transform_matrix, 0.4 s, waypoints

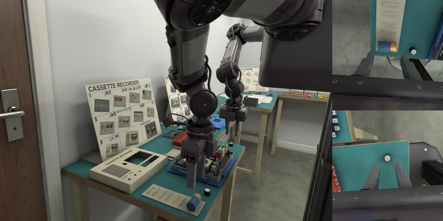R 250 -237 851, -1 -18 -98, -100 1 0, 30. L 238 251 870, 0 0 -100, -1 -100 0, 53. Base. Camera 63 758 1183, 46 -86 -24, -88 -48 3
right matrix: -0.006 -1.000 -0.005 0.250 -0.985 0.007 -0.175 -0.237 0.175 0.004 -0.985 0.851; gripper: 0.030
left matrix: 1.000 -0.014 0.000 0.238 -0.014 -1.000 -0.001 0.251 0.000 0.001 -1.000 0.870; gripper: 0.053
base: 0.000 0.000 0.000

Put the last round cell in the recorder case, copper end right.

right matrix: -0.006 -1.000 -0.005 0.250 -0.983 0.007 -0.183 -0.237 0.183 0.004 -0.983 0.851
left matrix: 1.000 -0.005 -0.001 0.237 -0.005 -1.000 0.003 0.253 -0.001 -0.003 -1.000 0.826; gripper: 0.058
